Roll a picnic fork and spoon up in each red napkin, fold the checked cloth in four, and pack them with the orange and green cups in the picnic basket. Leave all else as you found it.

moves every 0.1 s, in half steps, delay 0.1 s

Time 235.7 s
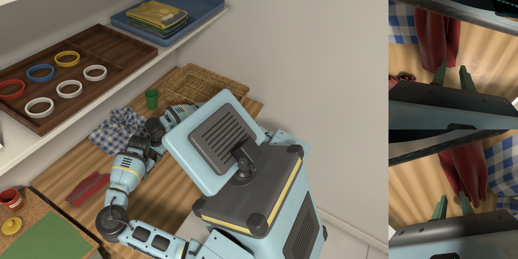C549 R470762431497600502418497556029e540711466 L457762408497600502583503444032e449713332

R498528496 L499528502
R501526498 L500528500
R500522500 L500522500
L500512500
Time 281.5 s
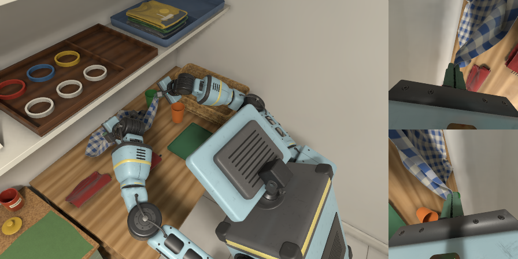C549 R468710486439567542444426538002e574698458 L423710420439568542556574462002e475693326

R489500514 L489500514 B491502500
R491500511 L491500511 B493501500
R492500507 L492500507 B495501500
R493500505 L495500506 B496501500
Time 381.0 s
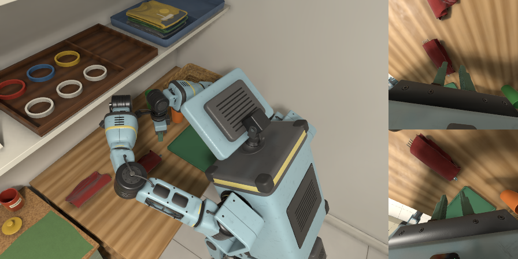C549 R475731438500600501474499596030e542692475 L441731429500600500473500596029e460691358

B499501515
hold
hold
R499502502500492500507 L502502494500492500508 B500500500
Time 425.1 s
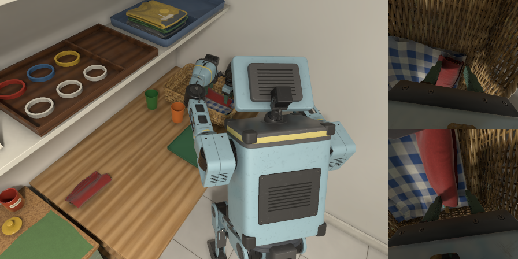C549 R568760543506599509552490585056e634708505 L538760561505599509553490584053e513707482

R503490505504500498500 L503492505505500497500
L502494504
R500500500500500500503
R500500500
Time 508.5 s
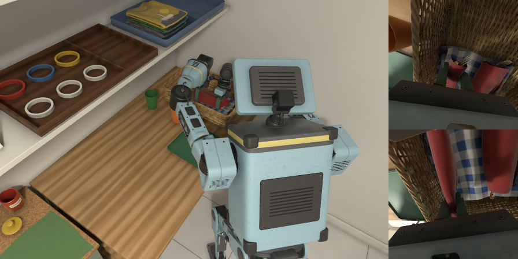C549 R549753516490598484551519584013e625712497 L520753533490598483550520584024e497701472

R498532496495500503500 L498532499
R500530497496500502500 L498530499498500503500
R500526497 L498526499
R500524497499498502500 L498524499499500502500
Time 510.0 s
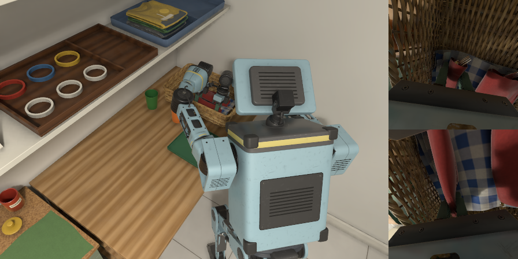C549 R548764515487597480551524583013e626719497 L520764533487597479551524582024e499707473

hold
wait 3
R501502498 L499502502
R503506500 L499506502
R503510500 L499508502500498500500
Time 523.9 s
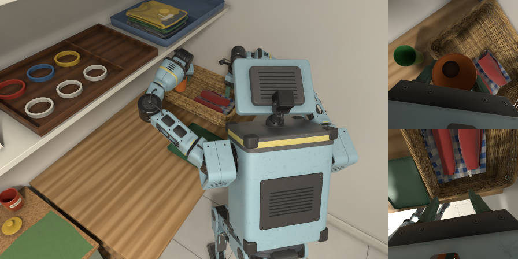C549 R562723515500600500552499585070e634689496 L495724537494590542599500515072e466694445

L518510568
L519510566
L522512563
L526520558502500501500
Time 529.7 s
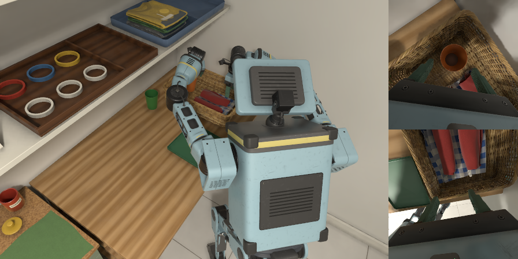C549 R562724515500600500552500585070e634689496 L511738566493590543599500515091e493700470

L475486473e463488476
L464480464e455484473
L461480462500500500503e451488465
L455482460
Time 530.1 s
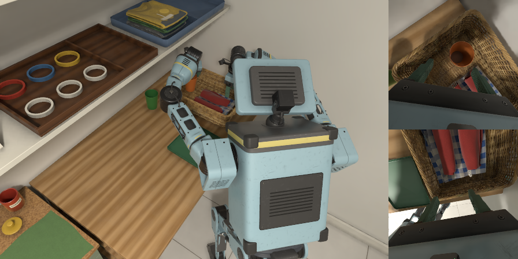C549 R562724514500600500552500585070e634688496 L506735560493590544599500515091e487698465

L450484456498500499500
L447486454
L445492454
L440496453
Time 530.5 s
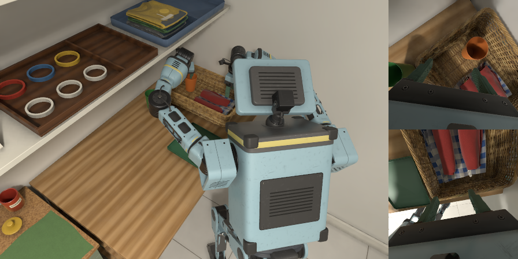C549 R562723514500600500552500585070e634689496 L495731550494590544599500515094e475697456

L436496452e454500449
L435496454e458500450
L435496457500500500503e463504453
L436498458e466506453
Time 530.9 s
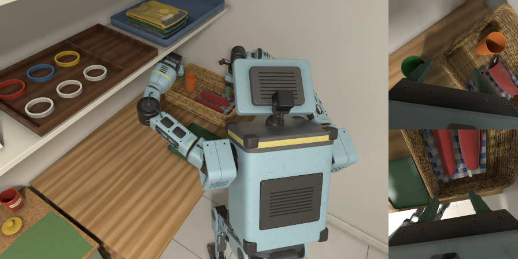C549 R562724514500600500552500585070e634689496 L481731540494590544599500515094e465698445

L438500459
L441506462
L443512463
L449516465
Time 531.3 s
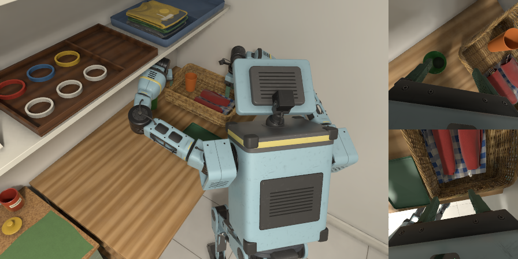C549 R562724515500600500552500585070e634689496 L467731530494590544599500515097e458700435

L455520470
L460522474
L466522479
L480512487
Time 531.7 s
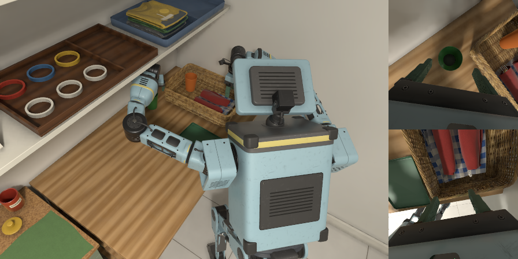C549 R562724515500600500552500585070e634689496 L457736524494590544599500515097e454703427

hold
L500500500
hold
hold
L501512506
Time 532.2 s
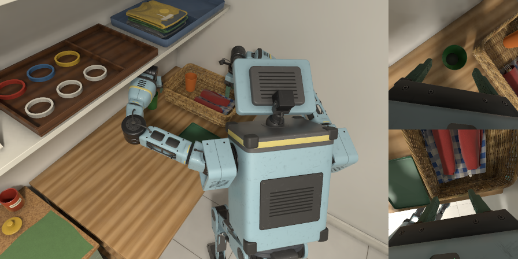C549 R562724515500600500552500585070e634689496 L456737523494590544599500515097e453704425

L501522508
L501528511
Re500500500 L500532513e504502511
L500536516
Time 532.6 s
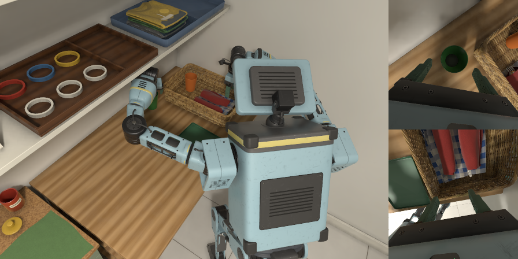C549 R562724515500600500552500585070e634689496 L456742525494590544599500515097e453706426

L499536517500500500497
L499538517498500499497
L499536517500500500500
L498536516
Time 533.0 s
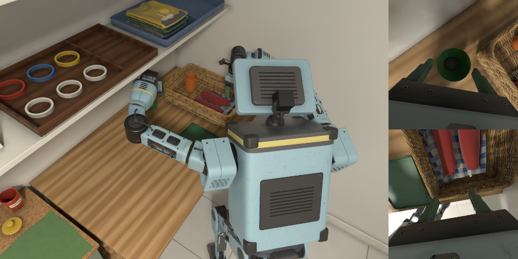C549 R562724515500600500552500585070e634689496 L456750529494590543599500515094e454707429

L498532516
L497528513
L497522510
L498514506
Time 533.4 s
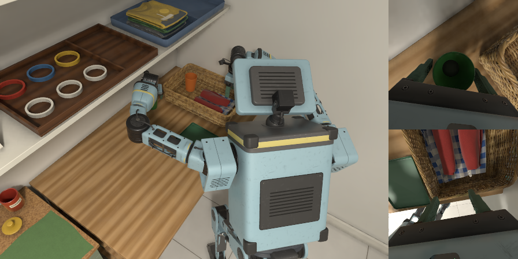C549 R562724515500600500552500585070e634689496 L455756532494590543599500515094e455710432

hold
hold
hold
L500500500500500500497
hold
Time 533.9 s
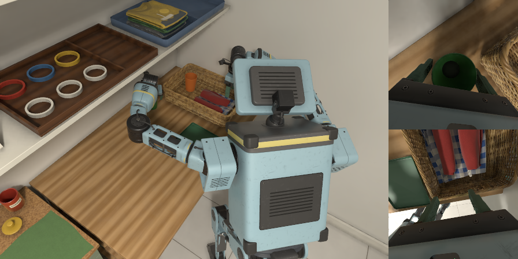C549 R562724515500600500552500585070e634689496 L455758532494590543599500515094e456711432

L500500500500500500497
hold
L500500500500500500497
hold
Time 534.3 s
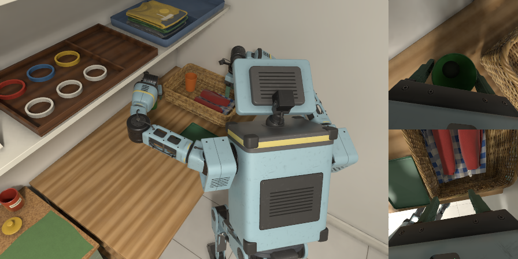C549 R562724515500600500552500585070e634689496 L455758532494590543599500515085e456711432

L500500500500500500497
hold
hold
hold
L500500500500500500497
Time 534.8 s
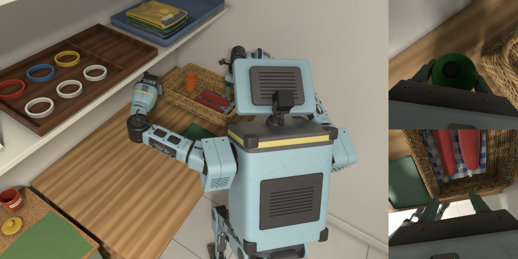C549 R562724515500600500552500585070e634689496 L455758532494590543599500515082e456711432

hold
L500500500500500500497
hold
L500500500500500500497
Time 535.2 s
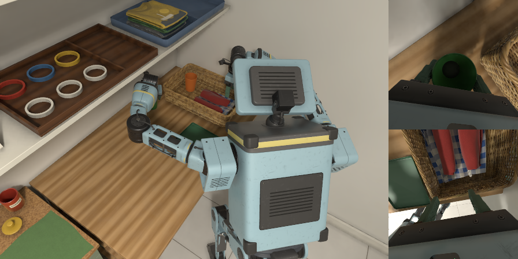C549 R562724515500600500552500585070e634689496 L455758532494590543599500515076e456711432

hold
L500500500500500500497
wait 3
L500484500
L500466500
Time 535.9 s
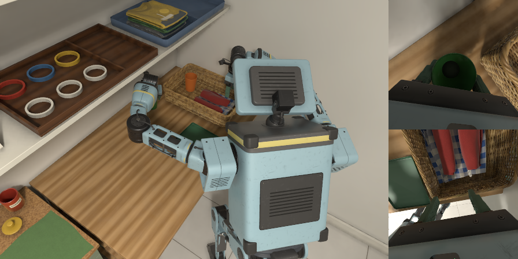C549 R562724515500600500552500585070e634689496 L455757532494590543599500515073e456711432

L500456500
L500454500e502476501
L500450500
L500446500
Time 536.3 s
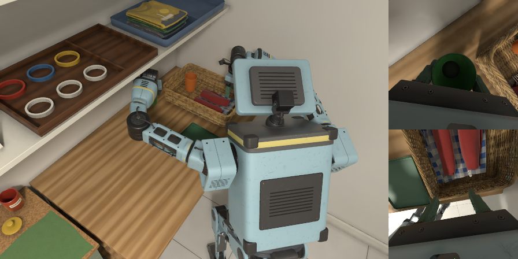C549 R562724515500600500552500585070e634689496 L455749532494590543599500515073e456707432

L503440500
L510436500
L516436502
L522442504
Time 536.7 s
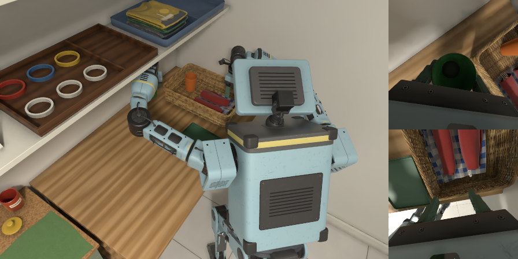C549 R562723514500600500552500585070e634689496 L457734532494590543599500515073e457703434

L532456507
L543472513
L556484523e519484528
L567488532e525480533
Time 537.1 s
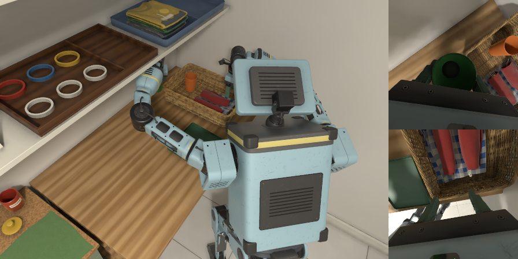C549 R562724514501600500552500585070e634689496 L464726535494590543599500515073e459699437

L570494534
L567498535
L566502539
L566504542
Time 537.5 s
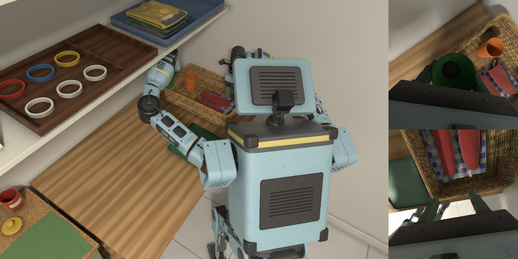C549 R562724515501600500552500585070e634689496 L479725542494590543599500515073e466696446

L562508541
L556512536
L543518529e531496529
L534528521
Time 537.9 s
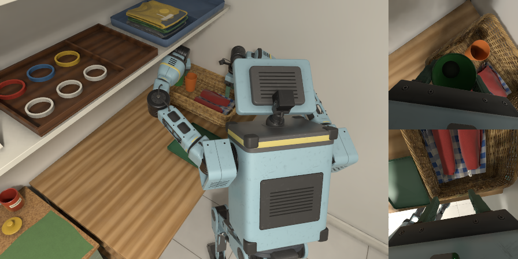C549 R562724515500600500552500585070e634688496 L492727551494590543599500515073e474696455

L526544515
L519558512
L508560506
L502554501
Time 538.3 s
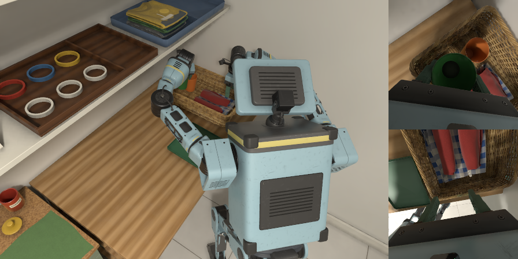C549 R562723515500600500552500585070e634689496 L497737554494590543599500515073e477699459

L500550500
L498548499
L500542500
L500536500
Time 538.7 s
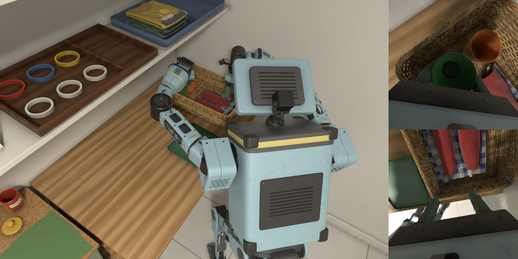C549 R562724515500600500552500585070e634689496 L497748554494590543599500515073e476704459

L501520498e498500499
Le498498499
L500498500
hold
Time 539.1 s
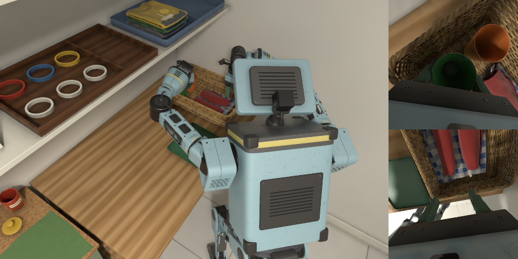C549 R562724515500600500552500585070e634689496 L498752554494590543599500515073e476706459

hold
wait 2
L500502500
L500506500
L500506500
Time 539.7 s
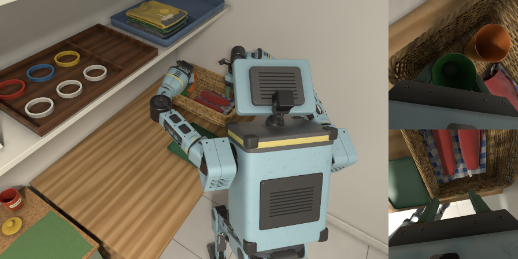C549 R562723515500600500552500585070e634689496 L497752554494590543599500515073e476706459

L500506500
L500506500
L500506500
L500506500
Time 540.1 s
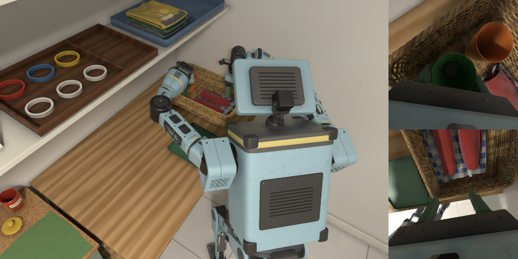C549 R562724515500600500552500585070e634689496 L497754554494590543599500515073e476707459

L500506500
L500506500
L500506500
L500506500
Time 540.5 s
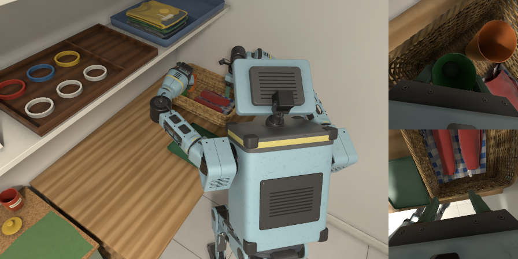C549 R562724515500600500552500585070e634689496 L497755555494590543599500515073e476708459

L500506500
L500508500
L500500500
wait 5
L500500500500500500512
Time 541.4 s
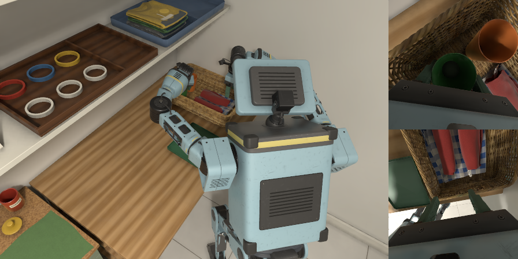C549 R562724514500600500552500585070e634689496 L497756555494590543599500515073e476708459

hold
hold
hold
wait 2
L502488494
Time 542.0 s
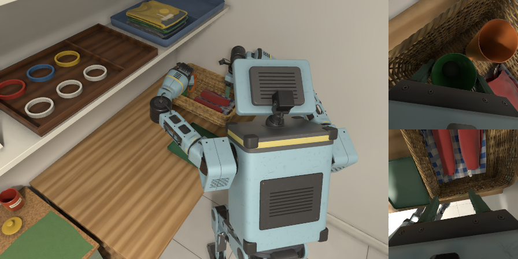C549 R562724515500600500552500585070e634689496 L497756555494590543599500515085e476708459

L501474488
L501466486
L501462486
L502460484
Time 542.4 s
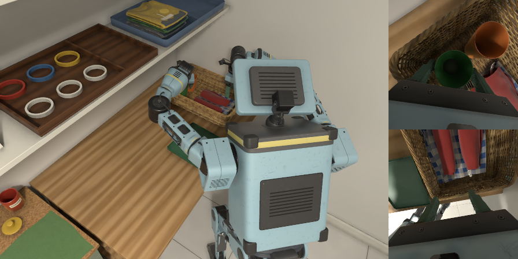C549 R562723514500600500552500585070e634689496 L498750552493590543599500515085e474706457

L504456482500500500503
L503454480
L502452478
L504454475497500500500e494472488
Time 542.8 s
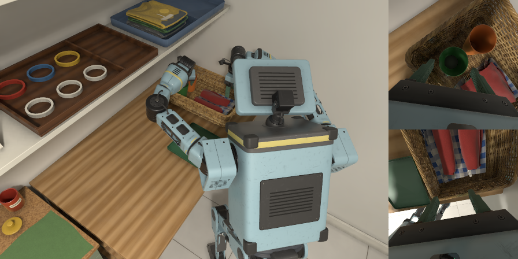C549 R562724515500600500552500585070e634689496 L498740548493590544599500515088e472702455

L505458471494500501504
L508460463493500499500
L510464457491500498500
L514468453491500498500
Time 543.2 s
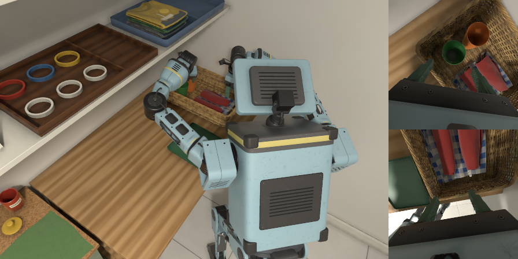C549 R562724515500600500552500585070e634689496 L500731541494591540599500515092e471697452

L515470451491500498504
L515474451491500498500
L517478452488500499500e494482485
L517482455486500499500
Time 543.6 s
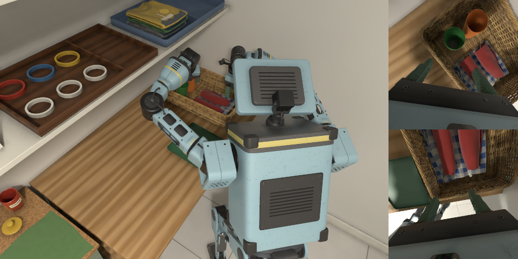C549 R562724515500600500552500585070e634689496 L503725531495594535599500515096e469694448

L519484456484500498503
L519486459484500498500
L517488462487500497500
L517490465488500499500
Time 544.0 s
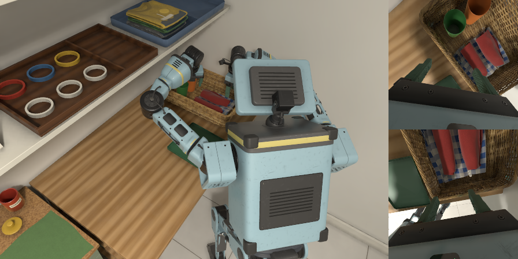C549 R562723515500600500552500585070e634689496 L507721520496597523599500515099e469691447

L515492471488500499500
L510496485
L504500495
hold
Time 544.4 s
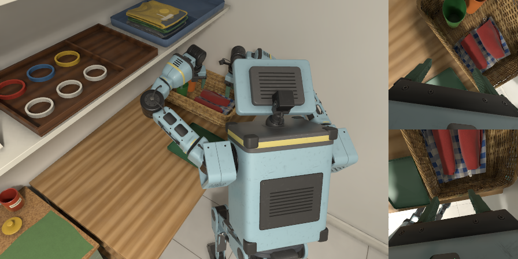C549 R562724515500600500552500585070e634689496 L510720515497598517599500515099e469690447

hold
hold
B492500500
B478500500
B464500500
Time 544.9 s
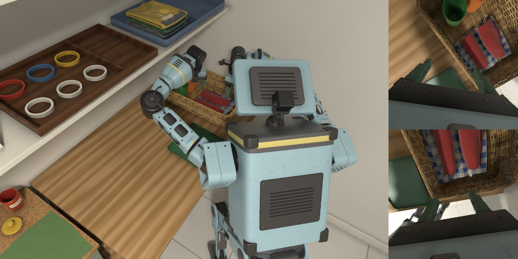C549 R562724514500600500552500585070e634689494 L510720515497599517599500515099e469690446

B453500500
B445500500
B442500500
B444500500
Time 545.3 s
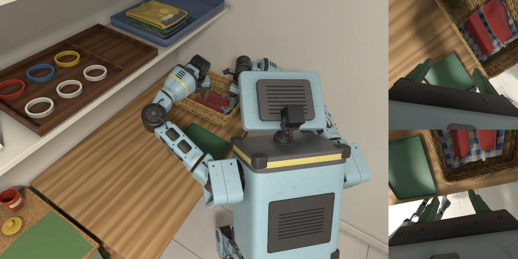C549 R565724495500600500552500585070e637689476 L514720495497598517599500515099e473690427

B451500500
B461500500
B475500500
L498504506
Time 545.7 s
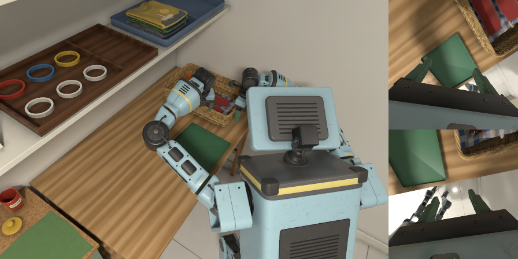C549 R570723470500600501552499585070e641689454 L518719471497598518599500515099e476690405

hold
hold
hold
hold
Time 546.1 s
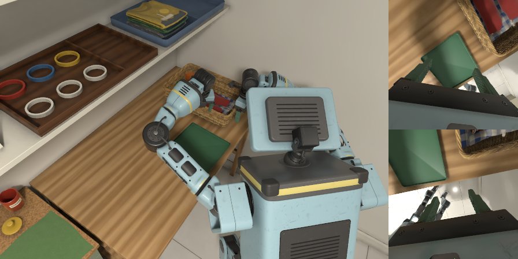C549 R569724471500600500552500585070e642689452 L518720472497598517599500515099e477690403

hold
hold
hold
hold
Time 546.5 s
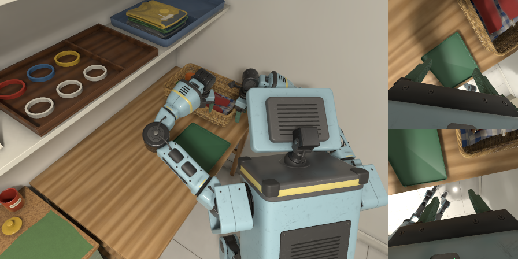C549 R570724471500600500552500585070e642689452 L518720471497598517599500515099e477690403

hold
hold
hold
hold
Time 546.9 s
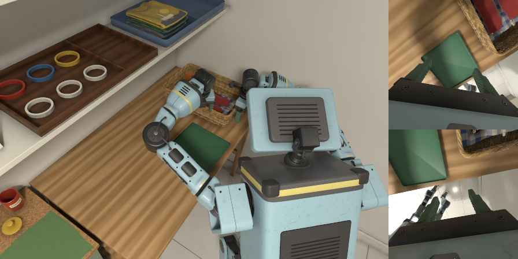C549 R570724470500600500552500585070e642689451 L518720471497598517599500515099e477690403

hold
hold
hold
hold
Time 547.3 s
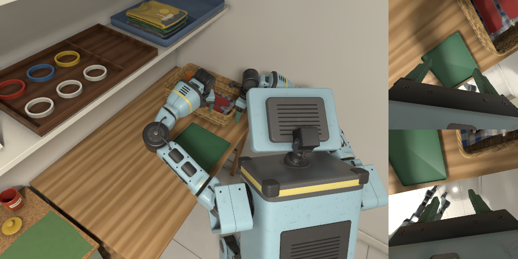C549 R570724470500600500552500585070e642689451 L518720471497598517599500515099e477690403

done
